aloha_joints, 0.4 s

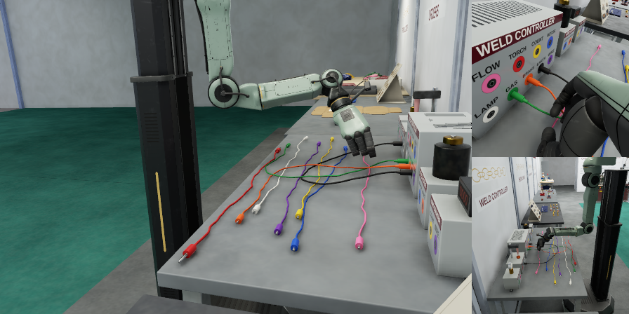R joints -12 -5 103 -35 -82 106, 537 -18 51, 40 12 -91, 9 -99 -10, 10, tips 22 36 129, 23 77 131, 8 52 89, -14 48 80. Torso joints 765. Base. Camera 410 -1217 364, -23 94 -25, 97 23 -5
[-0.217, -0.089, 1.805, -0.609, -1.427, 1.857, 0.09, 0.022, 0.036, 0.129, 0.023, 0.077, 0.131, 0.008, 0.052, 0.089, -0.014, 0.048, 0.080, 0.765, 0.000, 0.000, 0.000]

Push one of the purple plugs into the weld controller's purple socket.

[-0.460, -0.191, 1.887, -0.635, -1.411, 1.841, 0.09, 0.022, 0.036, 0.129, 0.023, 0.077, 0.131, 0.008, 0.052, 0.089, -0.014, 0.049, 0.079, 0.765, 0.000, 0.000, 0.000]
